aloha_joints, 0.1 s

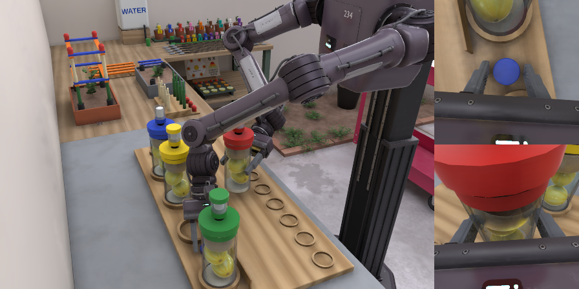R joints 64 26 -127 107 44 -44 -118, 462 72 129, 75 54 -38, 58 -81 0, 77. L joints 80 6 -131 44 -70 -3 36, 598 266 35, 8 49 -87, 99 -16 0, 51. Torso joints 804. Base. Camera 766 952 727, -24 -84 -49, -96 27 -1
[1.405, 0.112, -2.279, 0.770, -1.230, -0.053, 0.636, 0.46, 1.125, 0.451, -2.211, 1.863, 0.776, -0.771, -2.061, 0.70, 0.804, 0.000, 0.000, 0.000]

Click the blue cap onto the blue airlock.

[1.404, 0.111, -2.281, 0.768, -1.228, -0.053, 0.636, 0.24, 1.126, 0.453, -2.212, 1.867, 0.781, -0.771, -2.065, 0.55, 0.805, 0.000, 0.000, 0.000]
